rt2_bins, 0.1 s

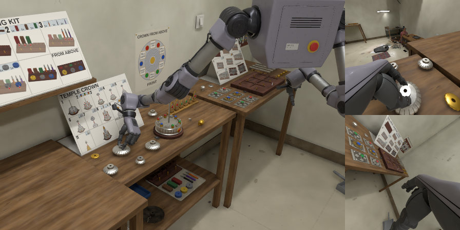R 308 -283 187, 12 -38 -92, 92 -30 25, 96, tips 15 -12 123, 26 105 124, 5 106 125, -16 106 122, -40 102 103. L 170 649 41, -21 45 -87, 84 53 7, 15, tips 15 -22 125, 21 -60 128, 5 -43 74, -11 -40 66, -27 -38 59. Base. Camera -1170 741 888, 87 -21 -45, -21 -98 5

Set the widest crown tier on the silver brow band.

0 128 128 128 128 128 128 0 128 128 128 128 128 128 128 128 128 128 128 128 128 128 128 128 128 128 128 128 128 254 129 121 126 127 134 125 128 128 126 128 128 126 128 128 126 128 128 128
